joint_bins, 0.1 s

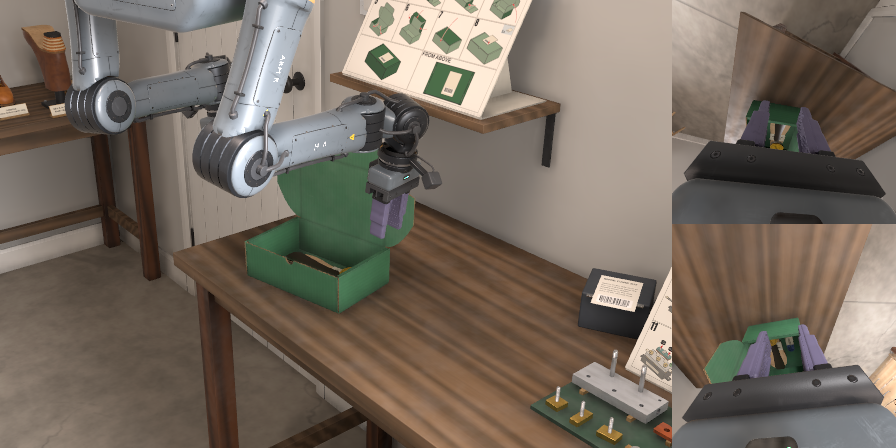R joints -26 -7 -2 118 24 -92 -115, 275 -209 201, 0 14 -99, -100 0 0, 40. L joints -15 -8 3 107 40 -94 -134, 323 237 184, 0 -17 -98, 100 0 0, 40. Torso joints 725. Base. Camera -865 -1037 850, 70 58 -42, 64 -77 0

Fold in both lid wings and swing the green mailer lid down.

140 129 130 119 126 125 130 110 134 131 123 122 128 128 134 109 128 128 128 128
